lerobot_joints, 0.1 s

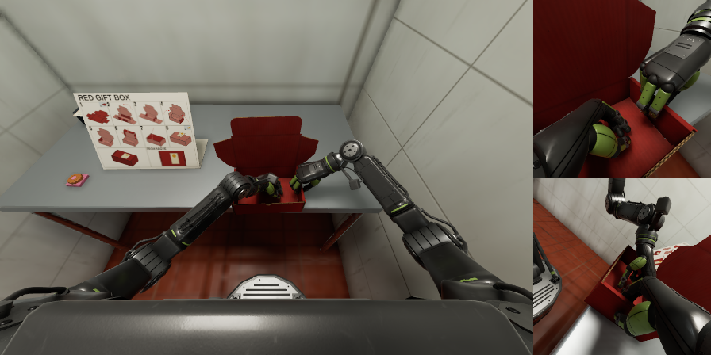R joints 34 32 -34 86 86 -81 -69, 449 -129 845, 1 15 -99, -10 98 15, 4, tips 16 41 123, 23 61 124, 6 60 123, -10 44 56, -22 42 51. L joints 24 16 -45 102 27 -62 51, 443 -45 826, -15 -51 -85, -98 17 7, 3, tips 15 -38 124, 24 -56 126, 6 -56 125, -10 -40 66, -22 -39 59. Torso joints 447. Base. Head 0 54. Camera 93 -1 1407, 59 0 -80, 0 -100 0
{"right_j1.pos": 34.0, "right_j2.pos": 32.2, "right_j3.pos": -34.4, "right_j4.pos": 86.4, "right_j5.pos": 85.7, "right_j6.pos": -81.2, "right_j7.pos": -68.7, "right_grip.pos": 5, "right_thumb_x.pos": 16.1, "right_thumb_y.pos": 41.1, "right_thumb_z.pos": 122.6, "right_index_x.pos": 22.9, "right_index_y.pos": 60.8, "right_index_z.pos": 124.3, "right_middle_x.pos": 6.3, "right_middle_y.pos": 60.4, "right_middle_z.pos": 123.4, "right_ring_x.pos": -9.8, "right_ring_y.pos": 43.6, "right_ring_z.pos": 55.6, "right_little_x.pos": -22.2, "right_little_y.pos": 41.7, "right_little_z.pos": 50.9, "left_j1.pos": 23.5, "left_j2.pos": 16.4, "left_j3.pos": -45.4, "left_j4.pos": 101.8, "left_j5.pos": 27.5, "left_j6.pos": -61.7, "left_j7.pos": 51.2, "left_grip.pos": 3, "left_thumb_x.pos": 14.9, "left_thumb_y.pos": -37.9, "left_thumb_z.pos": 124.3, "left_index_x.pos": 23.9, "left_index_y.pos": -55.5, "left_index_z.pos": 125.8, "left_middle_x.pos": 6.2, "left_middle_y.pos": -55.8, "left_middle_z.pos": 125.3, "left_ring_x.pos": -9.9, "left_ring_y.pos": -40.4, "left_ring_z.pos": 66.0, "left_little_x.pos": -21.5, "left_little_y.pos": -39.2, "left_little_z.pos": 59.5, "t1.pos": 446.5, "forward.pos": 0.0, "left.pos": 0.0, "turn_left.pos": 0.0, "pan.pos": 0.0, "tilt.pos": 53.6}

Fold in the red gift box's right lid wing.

{"right_j1.pos": 33.7, "right_j2.pos": 31.9, "right_j3.pos": -34.9, "right_j4.pos": 85.4, "right_j5.pos": 85.2, "right_j6.pos": -81.2, "right_j7.pos": -67.9, "right_grip.pos": 0, "right_thumb_x.pos": 18.1, "right_thumb_y.pos": 63.3, "right_thumb_z.pos": 112.8, "right_index_x.pos": 21.8, "right_index_y.pos": 51.0, "right_index_z.pos": 121.3, "right_middle_x.pos": 6.0, "right_middle_y.pos": 53.2, "right_middle_z.pos": 120.6, "right_ring_x.pos": -9.9, "right_ring_y.pos": 43.2, "right_ring_z.pos": 56.0, "right_little_x.pos": -21.8, "right_little_y.pos": 41.7, "right_little_z.pos": 51.0, "left_j1.pos": 27.2, "left_j2.pos": 19.1, "left_j3.pos": -48.5, "left_j4.pos": 102.0, "left_j5.pos": 29.8, "left_j6.pos": -62.3, "left_j7.pos": 45.9, "left_grip.pos": 3, "left_thumb_x.pos": 15.0, "left_thumb_y.pos": -37.6, "left_thumb_z.pos": 124.3, "left_index_x.pos": 23.9, "left_index_y.pos": -55.5, "left_index_z.pos": 125.8, "left_middle_x.pos": 6.2, "left_middle_y.pos": -55.6, "left_middle_z.pos": 125.2, "left_ring_x.pos": -9.9, "left_ring_y.pos": -40.4, "left_ring_z.pos": 65.5, "left_little_x.pos": -21.5, "left_little_y.pos": -38.8, "left_little_z.pos": 59.1, "t1.pos": 445.5, "forward.pos": 0.0, "left.pos": -0.1, "turn_left.pos": 0.0, "pan.pos": 0.0, "tilt.pos": 53.6}
